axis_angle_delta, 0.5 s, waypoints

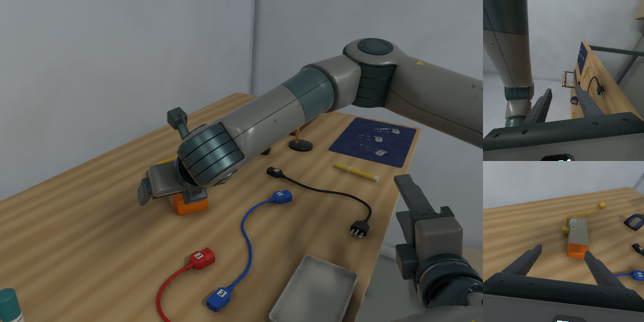R 787 -289 87, 53 -54 -65, -71 -71 0, 110. L 369 -302 158, 21 -98 1, -26 -6 -96, 60. Camera 474 272 478, 26 -85 -45, -95 -31 4

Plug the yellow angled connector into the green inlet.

done
